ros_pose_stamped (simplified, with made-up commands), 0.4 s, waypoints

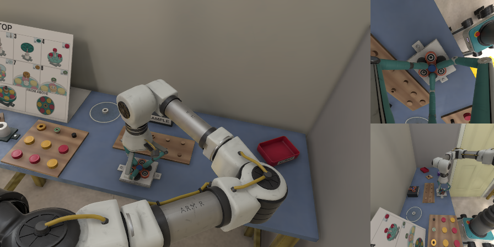R 457 -165 806, 0 0 -100, -49 87 0, 23, tips 0 -18 167, 16 9 167, -15 9 168. Base. Camera -39 -403 1573, 70 15 -70, 28 -96 8
pose: {position: {x: 0.4569, y: -0.1645, z: 0.8057}, orientation: {x: -0.252, y: 0.968, z: 0.000, w: 0.002}}
gripper: {position: 0.0227}
thumb: {thumb_x: 0.0000, thumb_y: -0.0177, thumb_z: 0.1674}
index: {index_x: 0.0157, index_y: 0.0089, index_z: 0.1673}
middle: {middle_x: -0.0149, middle_y: 0.0090, middle_z: 0.1677}
base: {forward: 0.0000, left: 0.0000, turn_left: 0.000}

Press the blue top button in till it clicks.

pose: {position: {x: 0.4578, y: -0.1655, z: 0.8135}, orientation: {x: -0.252, y: 0.968, z: 0.000, w: 0.001}}
gripper: {position: 0.0094}
thumb: {thumb_x: 0.0000, thumb_y: -0.0103, thumb_z: 0.1674}
index: {index_x: 0.0099, index_y: 0.0060, index_z: 0.1673}
middle: {middle_x: -0.0087, middle_y: 0.0044, middle_z: 0.1676}
base: {forward: 0.0001, left: 0.0000, turn_left: 0.000}
